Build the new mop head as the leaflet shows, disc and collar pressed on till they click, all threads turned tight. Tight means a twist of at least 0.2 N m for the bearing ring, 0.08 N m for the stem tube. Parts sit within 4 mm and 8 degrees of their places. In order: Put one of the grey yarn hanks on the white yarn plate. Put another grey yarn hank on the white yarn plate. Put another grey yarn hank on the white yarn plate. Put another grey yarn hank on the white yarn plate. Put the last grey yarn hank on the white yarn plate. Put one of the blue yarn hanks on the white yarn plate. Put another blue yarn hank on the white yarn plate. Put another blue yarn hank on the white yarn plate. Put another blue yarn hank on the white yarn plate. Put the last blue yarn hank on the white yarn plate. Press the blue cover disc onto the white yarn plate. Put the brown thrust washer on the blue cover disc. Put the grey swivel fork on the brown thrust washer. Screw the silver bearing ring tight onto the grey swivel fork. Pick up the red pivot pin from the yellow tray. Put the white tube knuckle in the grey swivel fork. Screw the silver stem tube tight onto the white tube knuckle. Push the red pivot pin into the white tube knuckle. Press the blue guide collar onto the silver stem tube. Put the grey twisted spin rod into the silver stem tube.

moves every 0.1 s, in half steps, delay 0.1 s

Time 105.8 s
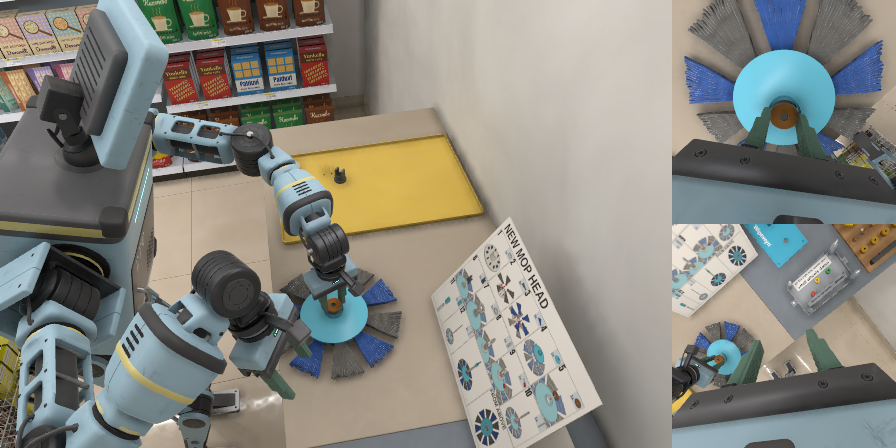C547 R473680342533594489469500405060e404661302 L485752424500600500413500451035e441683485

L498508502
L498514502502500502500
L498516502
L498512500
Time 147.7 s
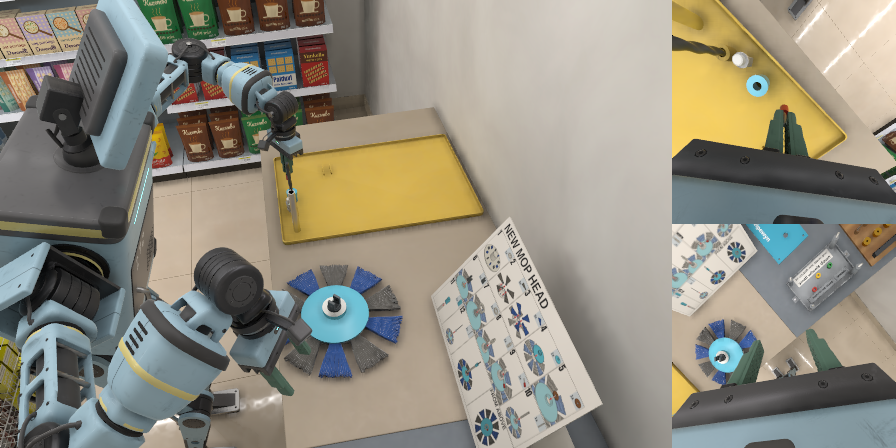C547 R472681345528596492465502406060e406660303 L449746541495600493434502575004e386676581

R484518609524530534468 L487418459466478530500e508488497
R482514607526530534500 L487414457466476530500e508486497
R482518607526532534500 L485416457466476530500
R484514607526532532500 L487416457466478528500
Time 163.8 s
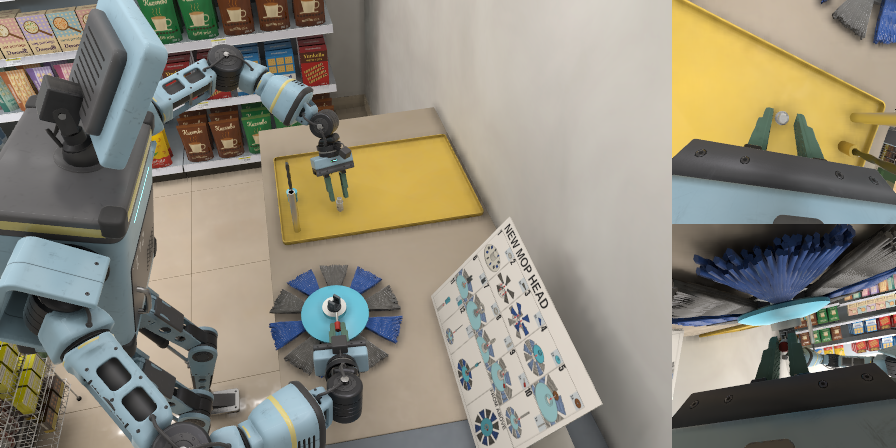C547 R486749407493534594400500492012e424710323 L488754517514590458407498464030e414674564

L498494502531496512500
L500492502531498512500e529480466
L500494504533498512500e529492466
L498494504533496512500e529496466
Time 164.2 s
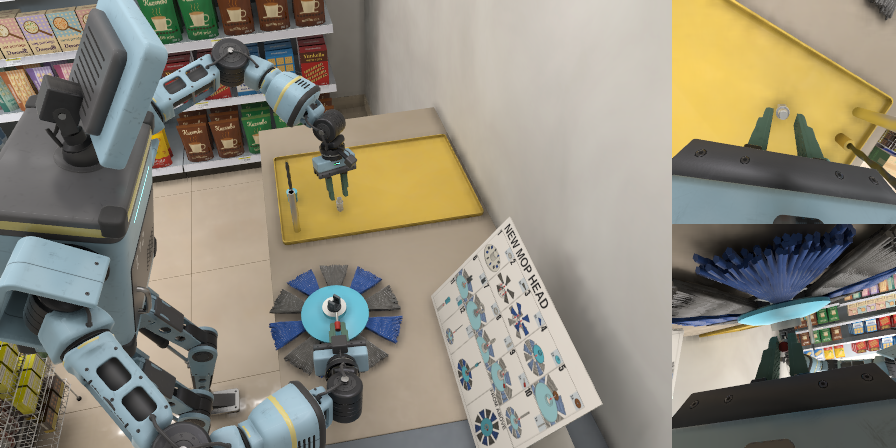C547 R486749407493534594400500492012e424710323 L488753518506598480408498461030e421667558

L498492502529496512500
L500494502518498507500
hold
hold
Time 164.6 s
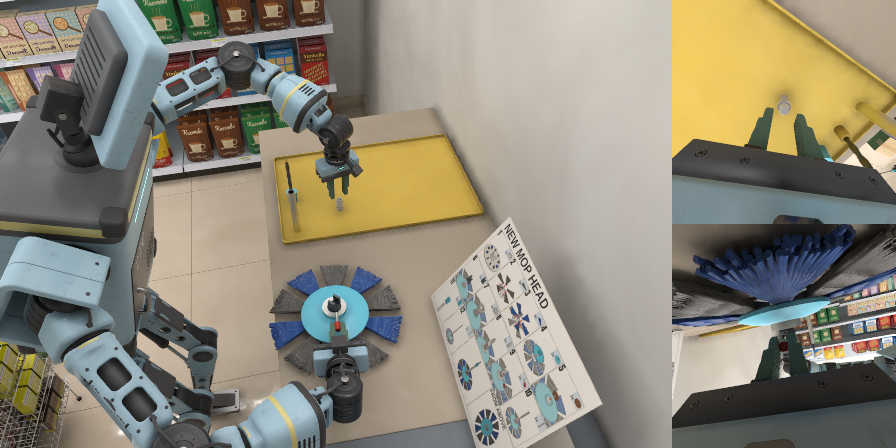C547 R486749407493534594400500492012e424710322 L488751518499600500409499459030e426666551

hold
L500512496498496498500
L500522494498492498500
L500526496498494498500
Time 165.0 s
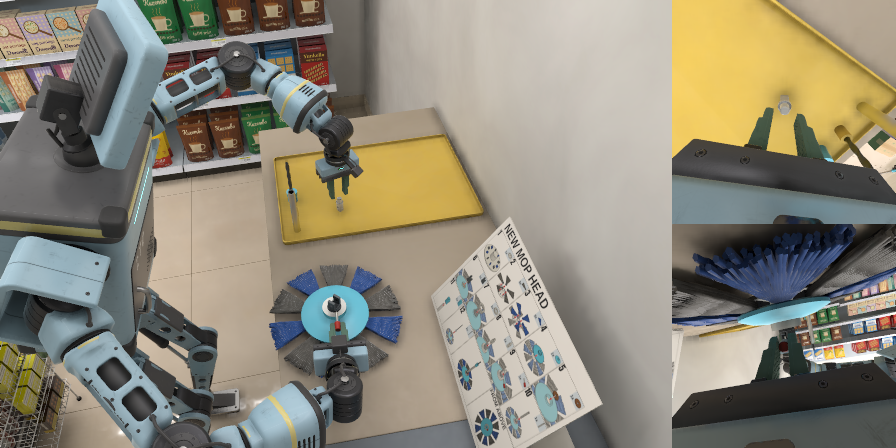C547 R486749407493534594400500492012e424710322 L488752518499600500409499458030e426666551

L500522498
L500514500
L500504500500500500477
hold
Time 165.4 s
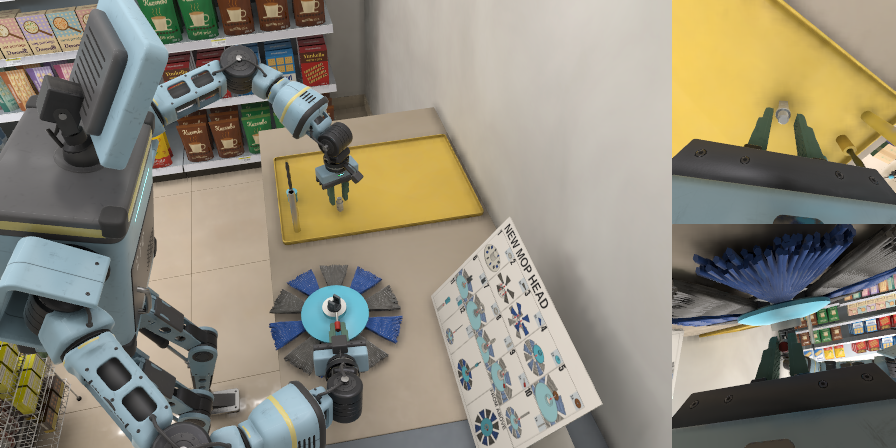C547 R486749407493534594400500492012e424710322 L487757518500600499411500455030e427669551

hold
hold
L500492498
L501458490500498500495
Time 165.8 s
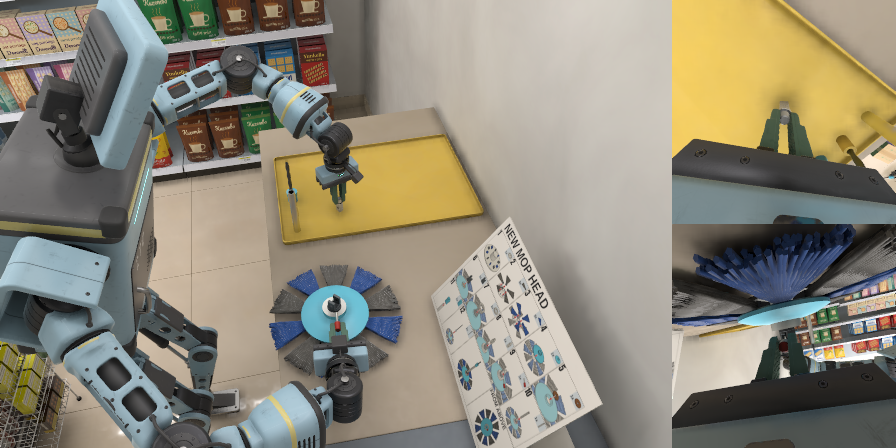C547 R486749407493534594400500492012e424710322 L488757517500600499411500455013e427669551

L500420476500496500500
L497402452502494500500
L497406430502492500500
L497432402500490500500e522458449
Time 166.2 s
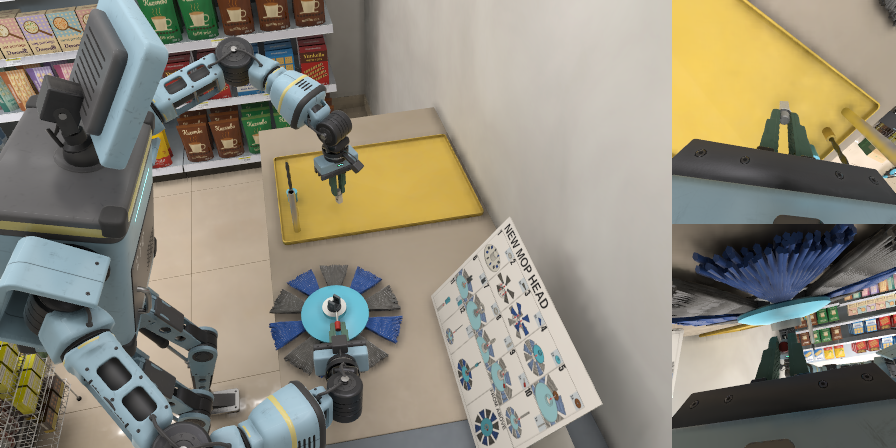C547 R486749407493534594400500492012e424710323 L487742512500600500412500453013e426661550

L496464383500490502500e531470432
L495486373500490502500e536482420
L495496371500490500500
L495500371500490500500
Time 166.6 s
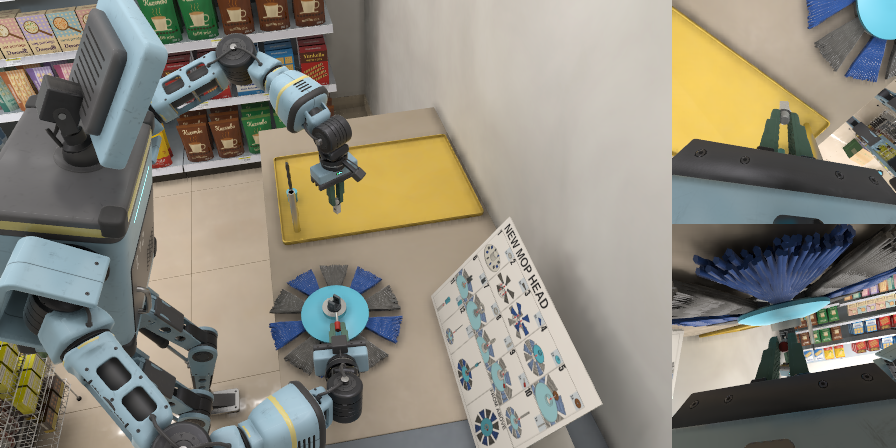C547 R486749407493534594400500492012e424710323 L487732488500600500416500446013e432654536

L495502373500490500500
L497502373500490498500
L495502371498492500500
L495500371498492500500
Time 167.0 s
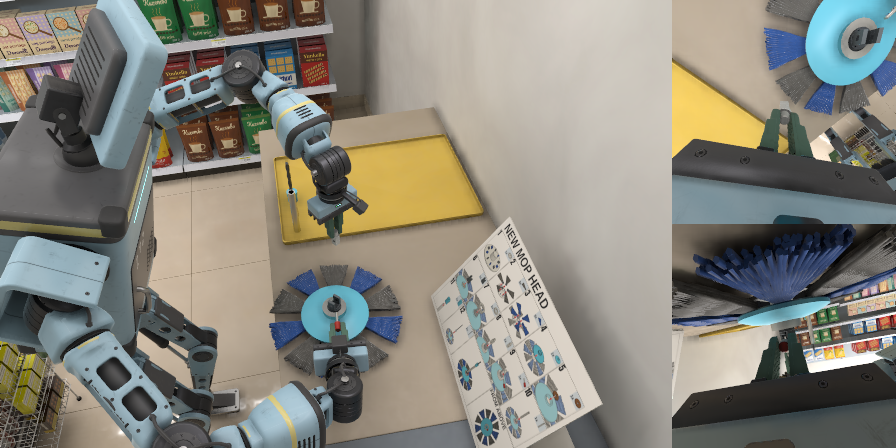C547 R486749407493534594400500492012e424710323 L486733460500600500420500440013e439655515

L495502373500490500500e504516386
L497506381500492498500e498522388
L497510398500492498500e491528401
L498508440e492518441
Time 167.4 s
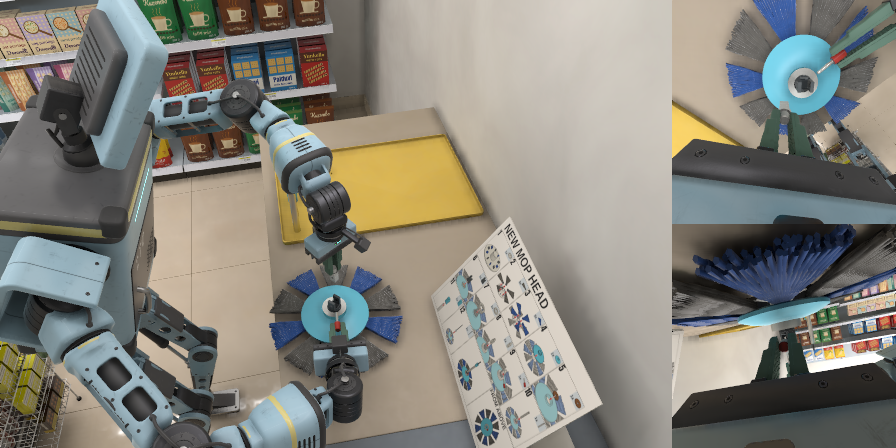C547 R486749407493534594400500492012e424710323 L486733432500600500424500435013e440660491

hold
hold
hold
L500500500
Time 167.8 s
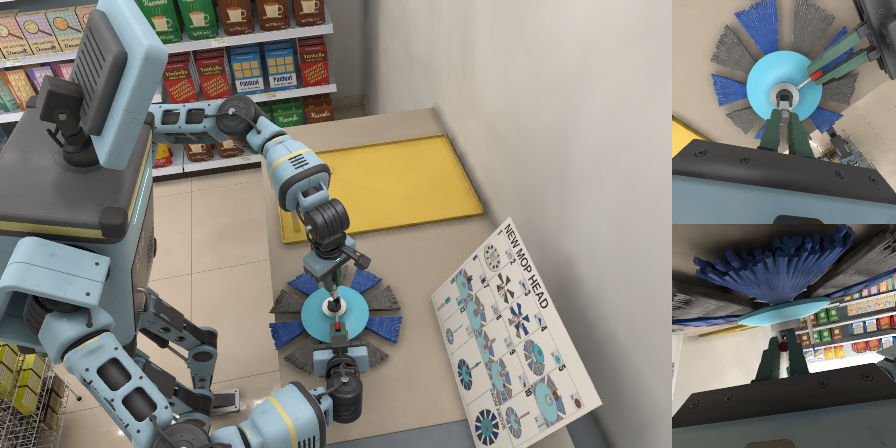C547 R486749407493534594400500492012e424710323 L485734424500600500426500433013e439662483

hold
L500504498496496506500
L500508498489490511500
L502512500485488515500
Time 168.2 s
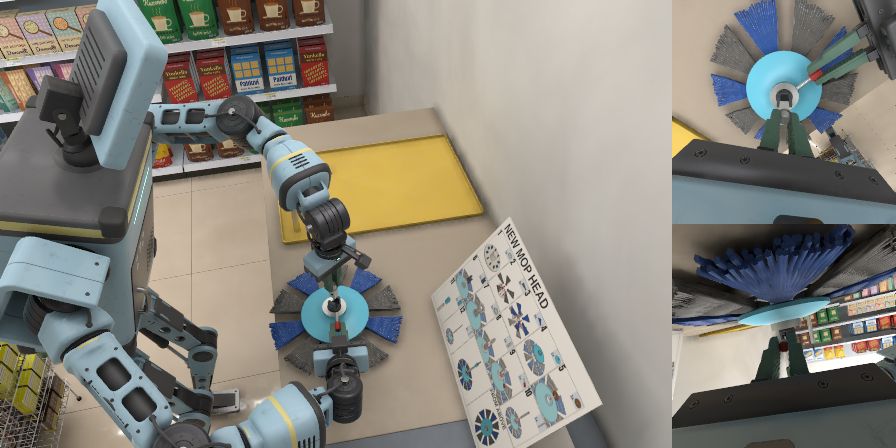C547 R486749407493534594400500492012e424710323 L485734424499600499426498432013e439663484

L504510502483494515500
L504508504485500511500
L500506502492500505500
L500506500
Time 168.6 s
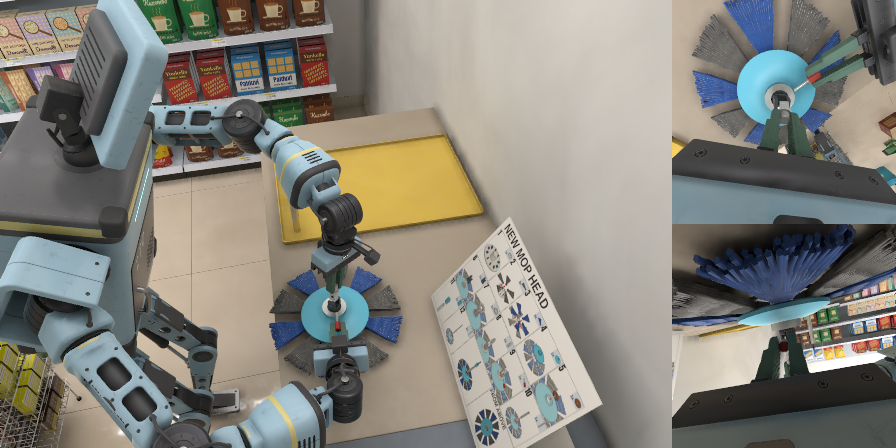C547 R486749407493534594400500492012e424710323 L486737425489599487431483430013e441668487

L504504502
L504502504
L500504502502500498500
L498506498511500493500
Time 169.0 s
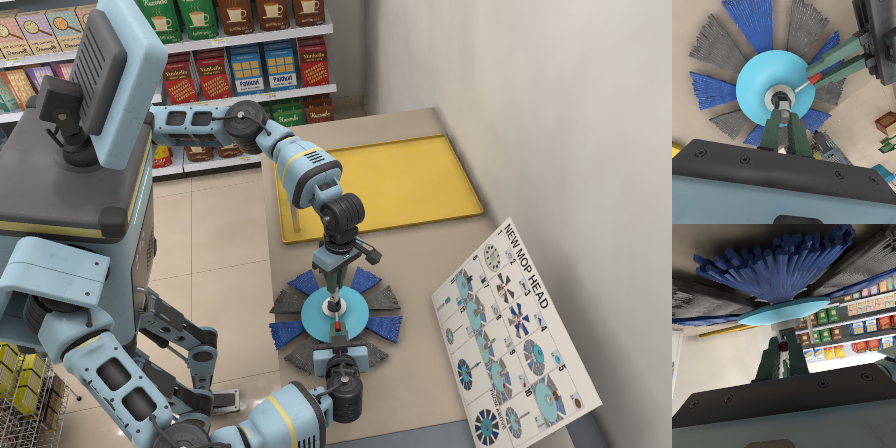C547 R486749407493534594400500492012e424710323 L486738425488598486431482430013e441669488

L494508494519500485500
L495506492519500485500
hold
L500502500
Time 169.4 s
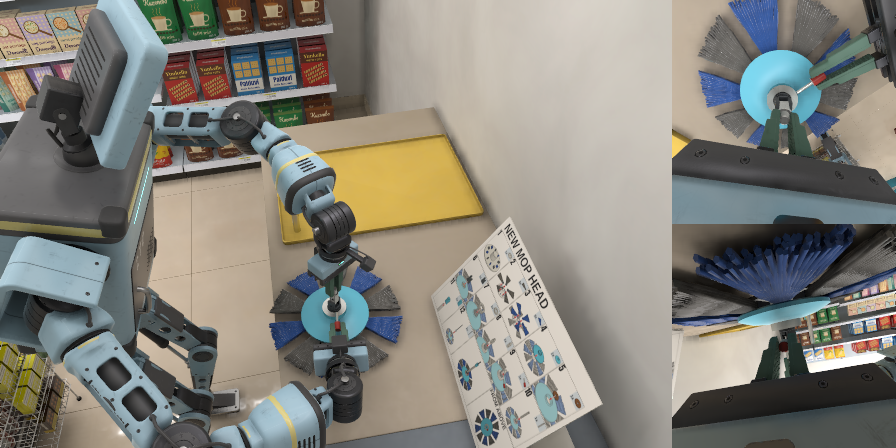C547 R486749407493534594400500492012e424710323 L485739424496600497430495429013e440666483

hold
hold
hold
hold
L498512498504500498500
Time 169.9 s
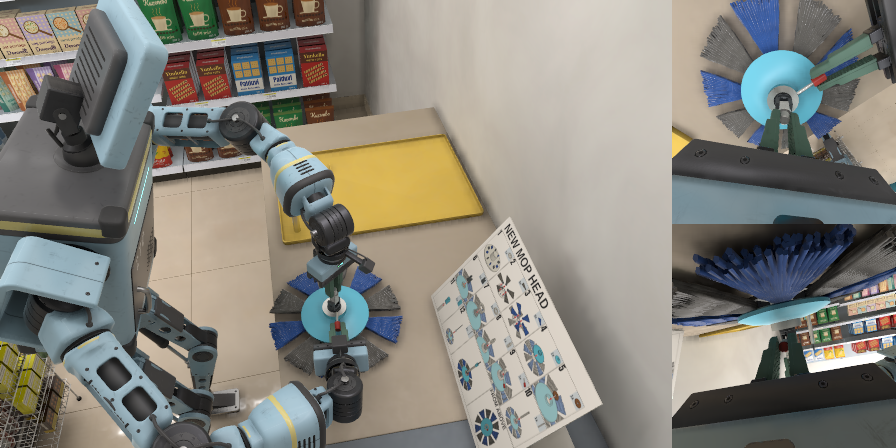C547 R486749407493534594400500492012e424710323 L485739424497600497430496429013e440666483

L498524498506500496500
L498526498504500496500
L498518498
L500512500
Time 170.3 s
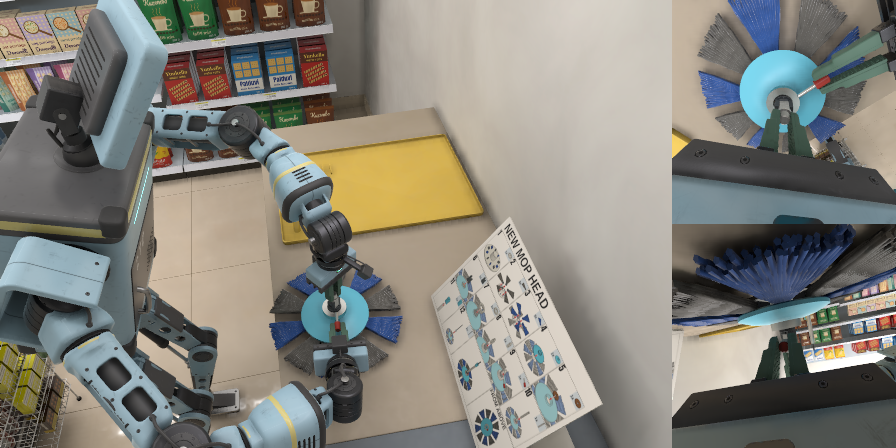C547 R486749407493534594400500492012e424710323 L485743423499600500430499428013e439668481

L500506500
hold
hold
L500506498502462500500
